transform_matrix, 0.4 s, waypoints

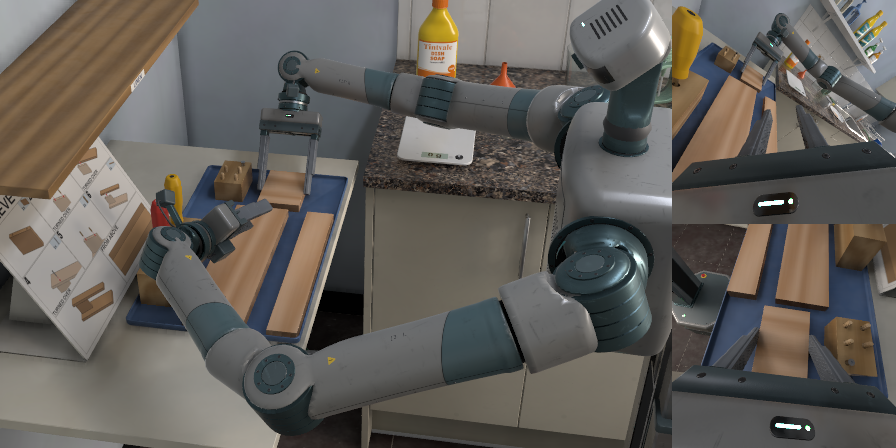R 686 -449 23, -3 63 -78, 100 4 0, 89. L 650 -122 170, -28 -92 -28, -67 -2 74, 45. Base. Camera 201 1258 1136, 17 -81 -56, -98 -21 0
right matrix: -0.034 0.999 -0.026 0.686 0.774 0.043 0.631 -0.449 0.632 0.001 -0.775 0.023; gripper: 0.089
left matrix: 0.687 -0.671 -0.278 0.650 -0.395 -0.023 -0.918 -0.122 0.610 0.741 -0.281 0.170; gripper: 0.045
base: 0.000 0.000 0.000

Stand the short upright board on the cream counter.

right matrix: -0.032 0.999 -0.028 0.686 0.773 0.043 0.632 -0.450 0.633 -0.001 -0.774 0.031; gripper: 0.080
left matrix: 0.687 -0.671 -0.278 0.650 -0.395 -0.024 -0.918 -0.122 0.610 0.741 -0.281 0.170
